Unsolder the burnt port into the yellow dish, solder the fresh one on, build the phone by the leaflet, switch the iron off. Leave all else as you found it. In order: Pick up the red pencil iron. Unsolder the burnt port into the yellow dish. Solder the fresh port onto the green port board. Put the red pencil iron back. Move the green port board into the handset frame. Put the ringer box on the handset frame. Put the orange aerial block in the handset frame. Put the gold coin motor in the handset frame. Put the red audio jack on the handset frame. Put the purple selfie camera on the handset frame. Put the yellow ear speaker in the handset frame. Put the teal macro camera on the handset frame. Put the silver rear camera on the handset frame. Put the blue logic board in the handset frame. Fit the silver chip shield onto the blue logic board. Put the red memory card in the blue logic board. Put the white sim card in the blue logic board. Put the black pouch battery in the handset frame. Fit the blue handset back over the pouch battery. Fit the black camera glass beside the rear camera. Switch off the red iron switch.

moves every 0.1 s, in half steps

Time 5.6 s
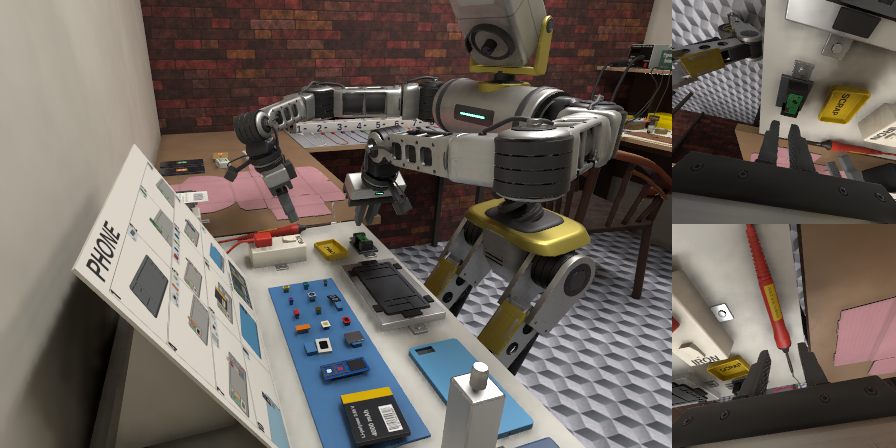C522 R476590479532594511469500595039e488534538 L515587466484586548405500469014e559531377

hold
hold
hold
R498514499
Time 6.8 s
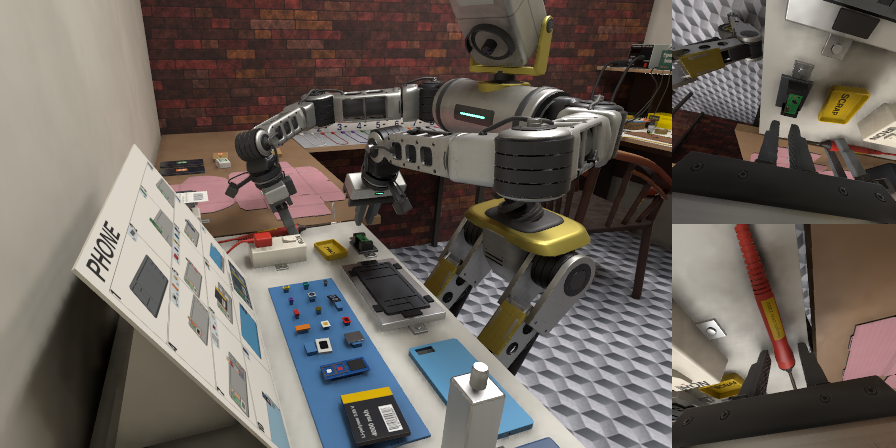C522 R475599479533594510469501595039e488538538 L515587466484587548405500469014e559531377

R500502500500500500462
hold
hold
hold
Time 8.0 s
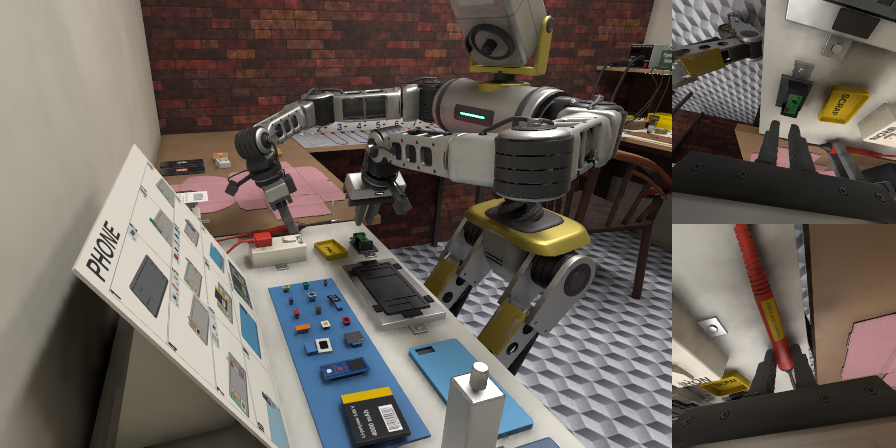C522 R476597479533594510469501595022e488538538 L515587466484587548405500469014e559531377

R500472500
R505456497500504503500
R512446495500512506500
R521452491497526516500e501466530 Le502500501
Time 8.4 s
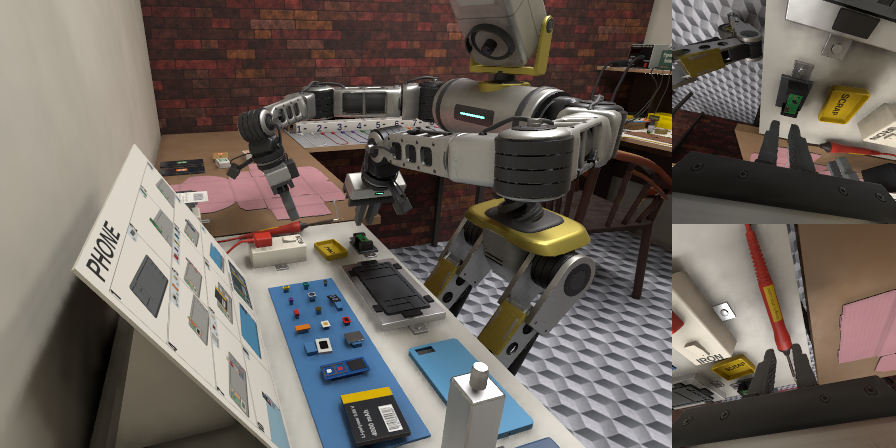C522 R477588478530595508476500597015e488534540 L515587466484586548405500469014e559531377

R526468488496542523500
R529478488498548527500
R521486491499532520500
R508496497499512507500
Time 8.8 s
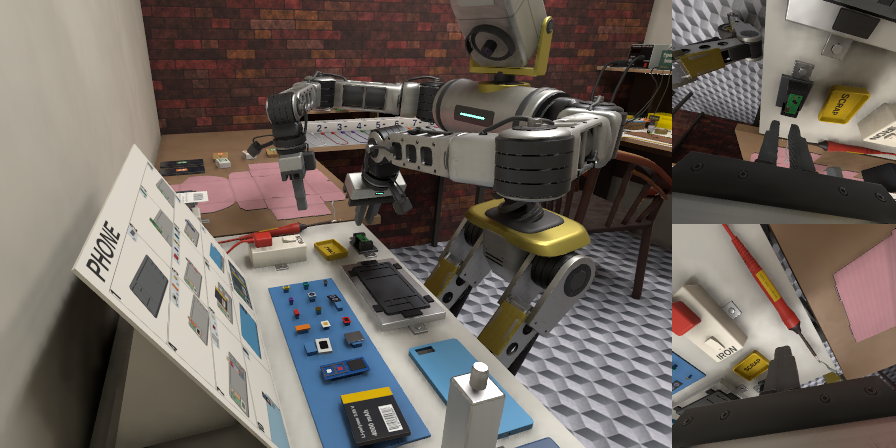C522 R482583476515599500502500600000e489528546 L515587466484586548405500469014e559531377

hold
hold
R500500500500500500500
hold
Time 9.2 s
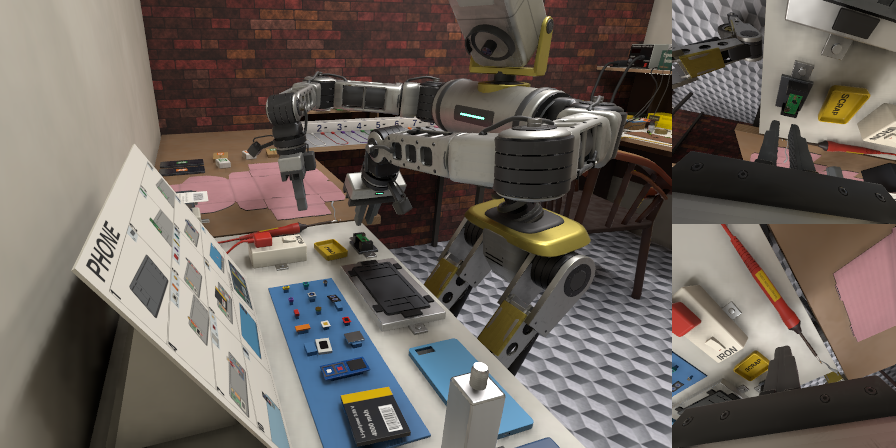C522 R482584476515599500502500600000e489528546 L515587466484587548405500469014e559531377

R500500500500500500538
R499502502500496497500
R495504503500492494500
R491510508501482490500
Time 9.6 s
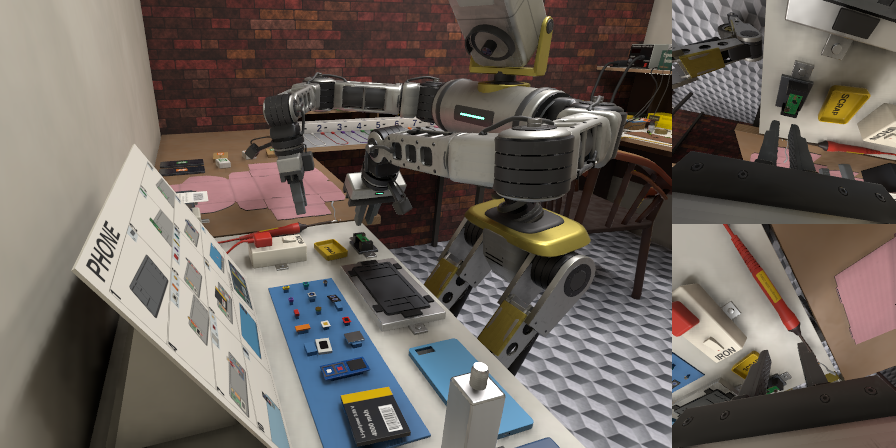C522 R482584476517599500499500600038e489529546 L515587466484587548405500469014e559531377

R485516511502470486500
R481520516503462481500
R479520516503462481500
R484516513503468484500
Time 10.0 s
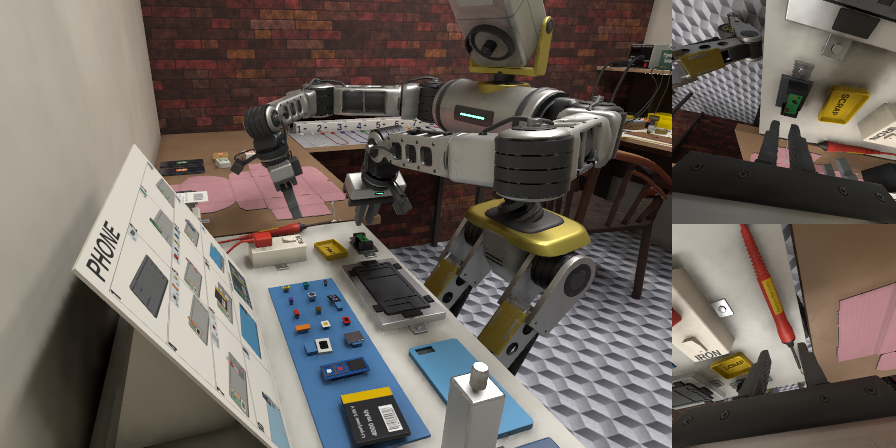C522 R477588479530595508472500596038e488532542 L515587466484587548405500469014e559531377

R489512509503478490500
R493506505502488494500
R497502503
hold
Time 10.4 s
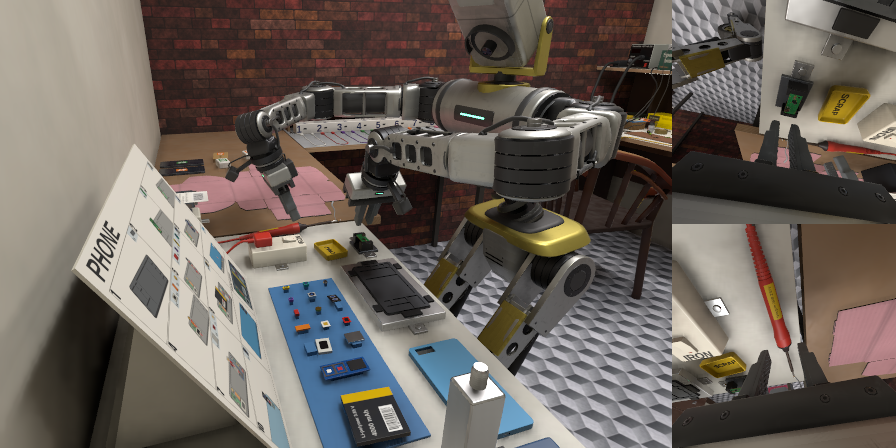C522 R476589480533594512464500593038e488533539 L515587466484587548405500469014e559531377

hold
hold
hold
hold
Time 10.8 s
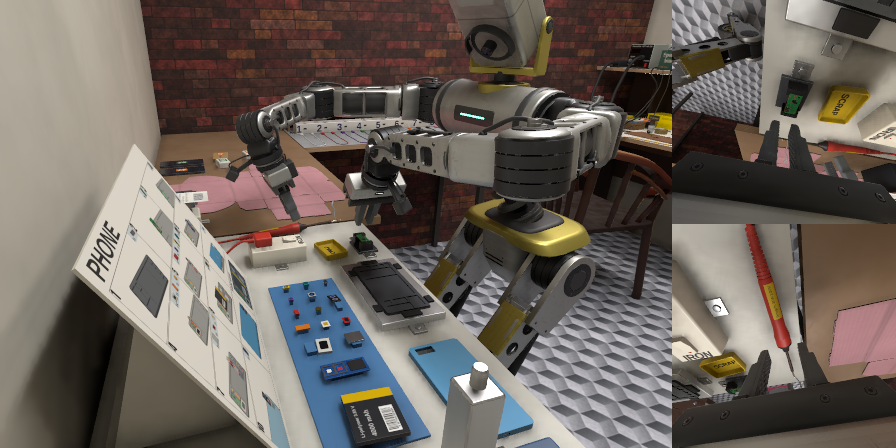C522 R476589480532594512464500593038e488533539 L515587466484587548405500469014e559531377

hold
R498514499
R496528499
R497536500502500501500
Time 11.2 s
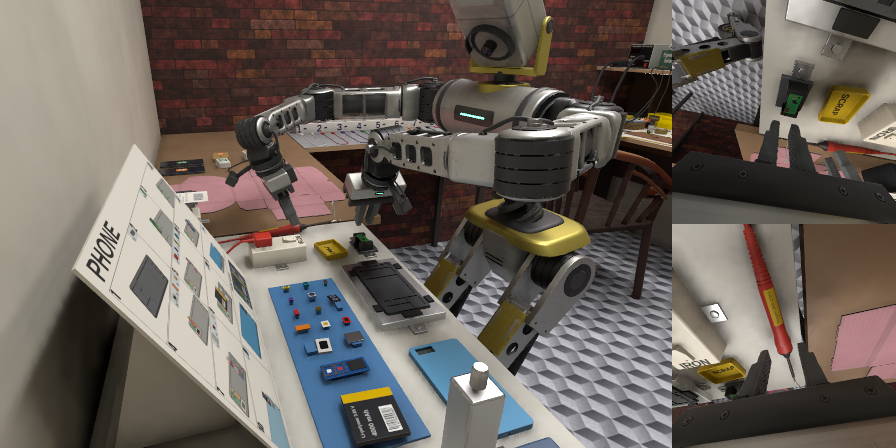C522 R476593480532594512465500594038e488535539 L515587466484587548405500469014e559531377

R500534500
R501526498
R500516500
R499510502
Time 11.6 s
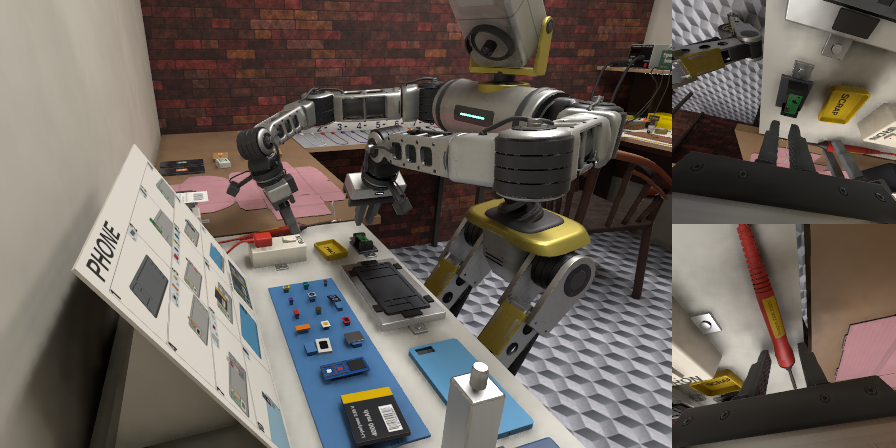C522 R476598480532594513464499593038e488537538 L515587466484587548405500469014e559531377

R499506502
R500504500
R500502500499500502462
hold
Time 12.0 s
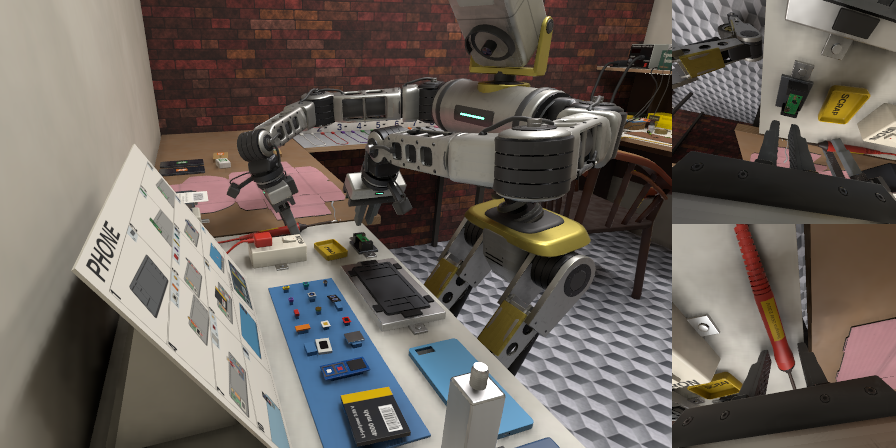C522 R476599480531594512464500593038e488538539 L515587466484587548405500469014e559531377

hold
hold
hold
hold
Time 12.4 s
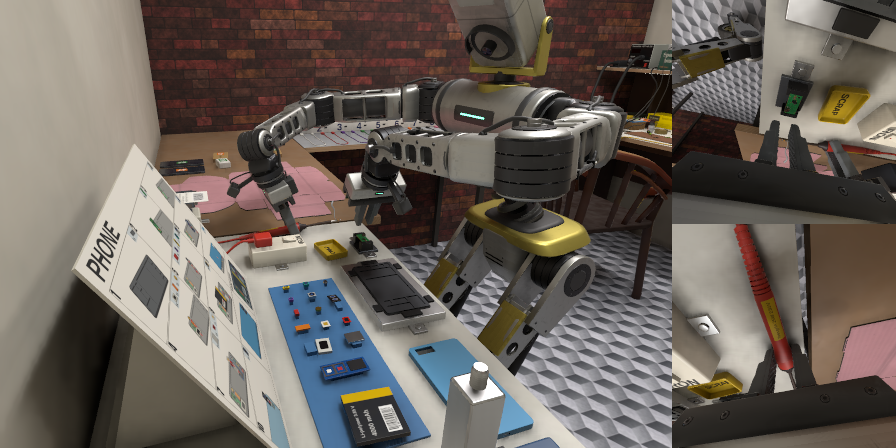C522 R476599480531594512464500593022e488538539 L515587466484587548405500469014e559531377

hold
hold
hold
hold
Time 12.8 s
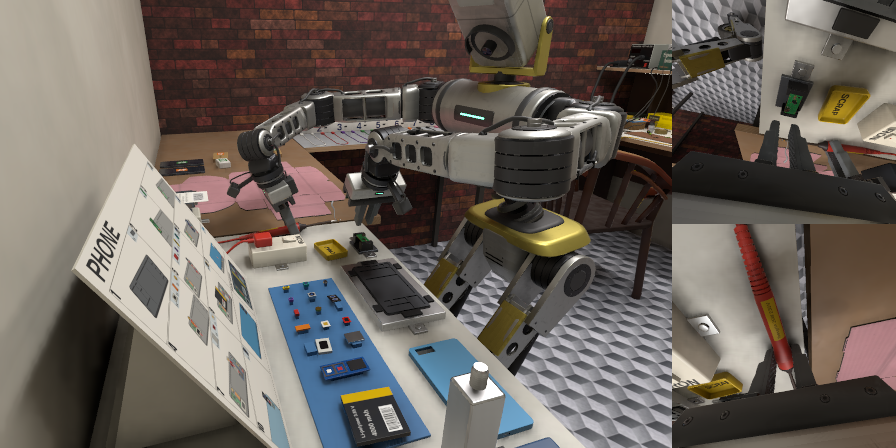C522 R476599480531594512464500593022e488538539 L515587466484587548405500469014e559531377

hold
hold
R500498500
R500492500
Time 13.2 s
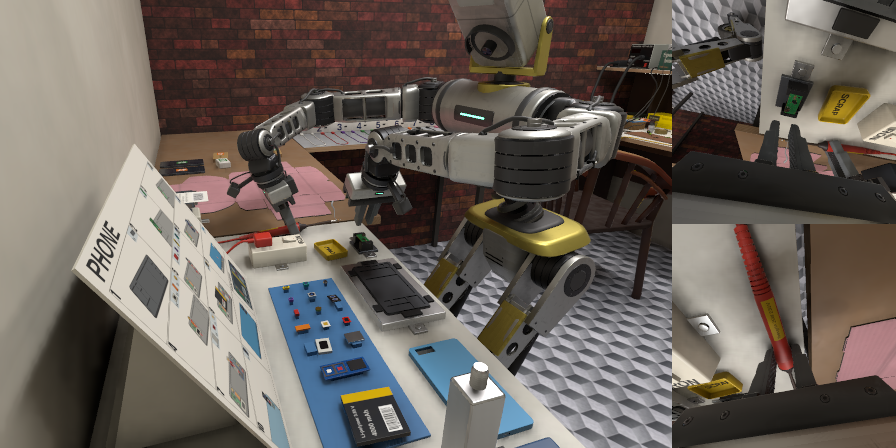C522 R476599480531594512464500593022e488538539 L515587466484587548405500469014e559531377

R501484498
R500478500
R500472500
R505458497499506502500
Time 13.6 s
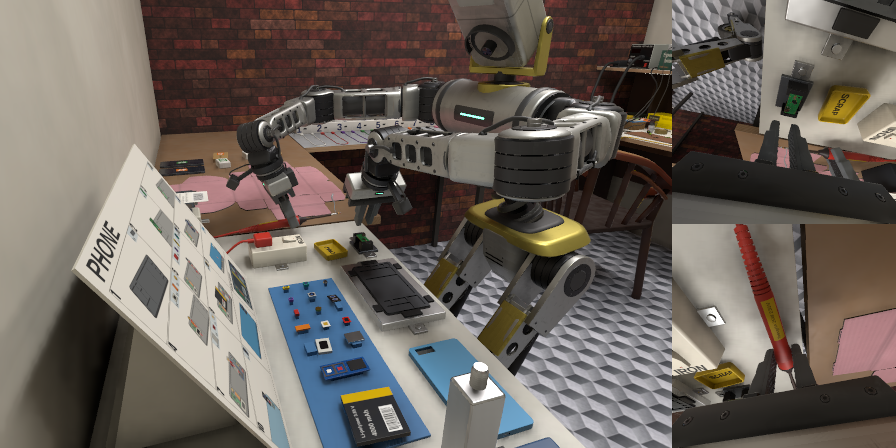C522 R476593480531594512465500594022e488536539 L515587466484587548405500469014e559531377

R514448493498514506500
R520452488497530516500
R524466484496544523500e504472535
R527476484495552527500e506472536
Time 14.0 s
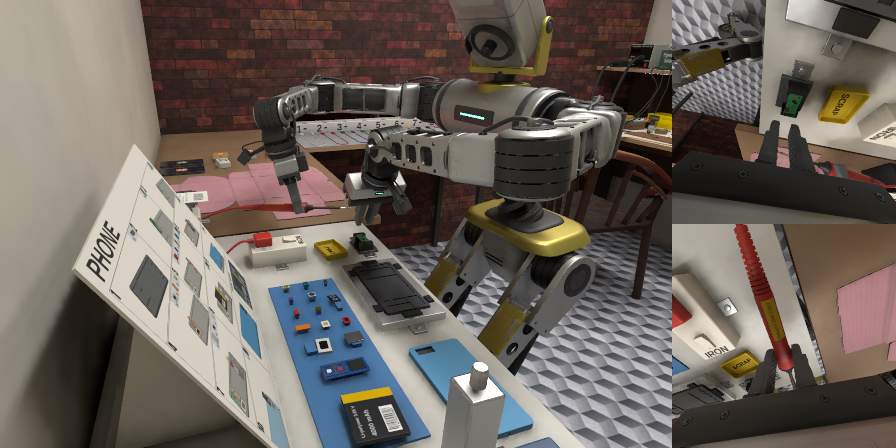C522 R480585478523597504484499599022e489530544 L515587466484586548405500469014e559531377

R530484483497552529500
R529494485501548527500
R525504490503544521500
R516508493503532515500
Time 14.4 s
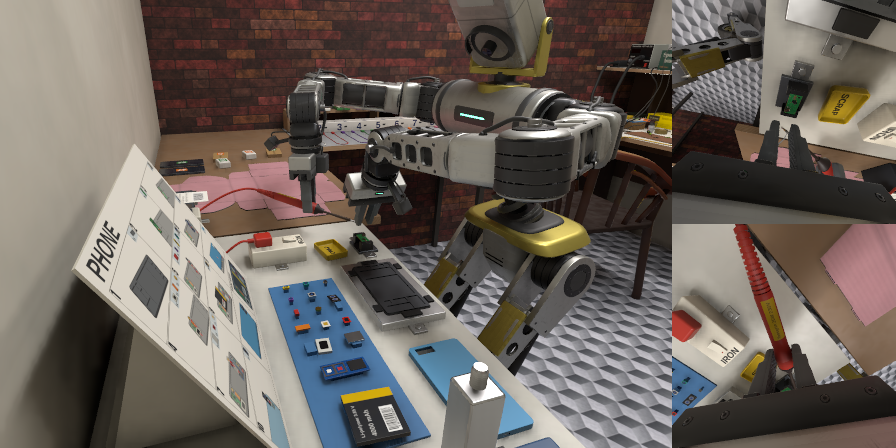C522 R486584475502600500523500597022e489526547 L515587466484587548405500469014e559531377

R508508497502520510500
R504504498
hold
hold
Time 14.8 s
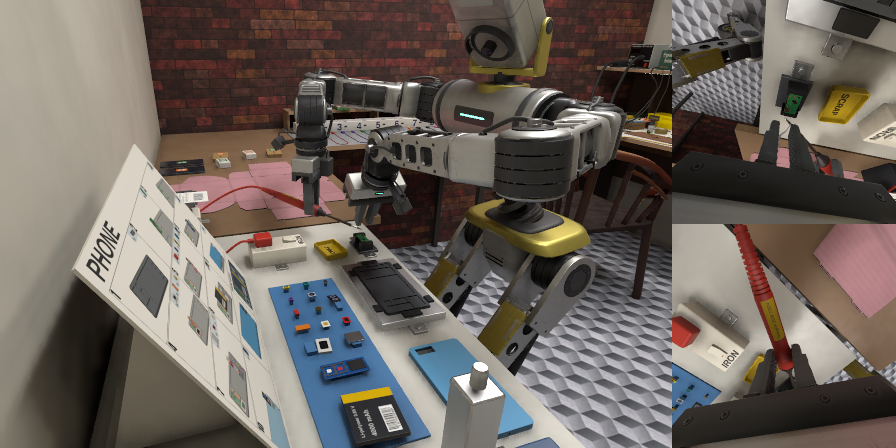C522 R487585474499600500529500596022e489526546 L515587466484587548405500469014e559531377

hold
hold
hold
R499504502500502503500 L500508500
